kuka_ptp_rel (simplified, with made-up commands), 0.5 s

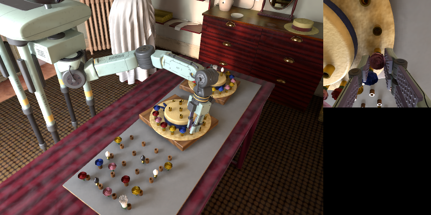R joints -47 102 88 63 -110 -98 94, 827 119 899, -7 -15 -99, 92 -40 0, 24. Torso joints 601. Base. Camera 1152 -604 1639, -44 64 -63, 82 57 1

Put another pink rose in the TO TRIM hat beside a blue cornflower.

PTP_REL {A1 -0.10, A2 -0.16, A3 0.01, A4 0.24, A5 0.14, A6 0.20, A7 -0.07}
GRIP(38.6)
